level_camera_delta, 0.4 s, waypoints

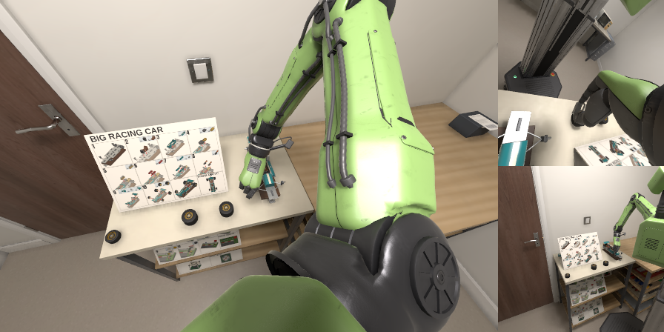R 4 538 316, -16 99 5, -27 0 -96, 12, tips 15 29 124, 15 66 125, 7 45 63, -10 43 56. Base. Head -38 52. Camera 668, 0 79 61, 100 0 0

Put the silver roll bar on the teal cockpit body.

R510495580506549497488t501510497i501491498m500500500r500500500 B500500500
